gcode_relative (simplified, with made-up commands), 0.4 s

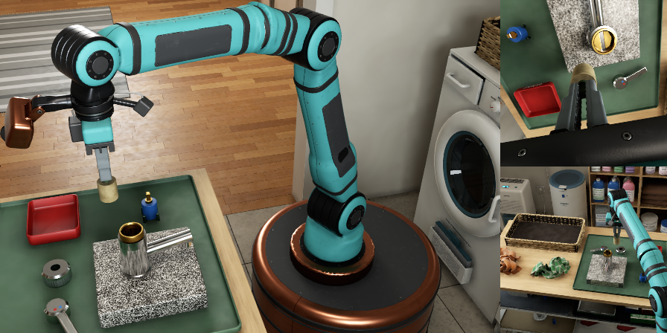R 764 121 1103, 0 0 -100, 31 95 0, 8. Camera 1025 987 1712, -46 -69 -57, -83 55 1

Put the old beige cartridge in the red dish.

G91 G1 X25.4 Y-93.2 Z-8.8 A0.0 B0.0 C0.0 S0.0
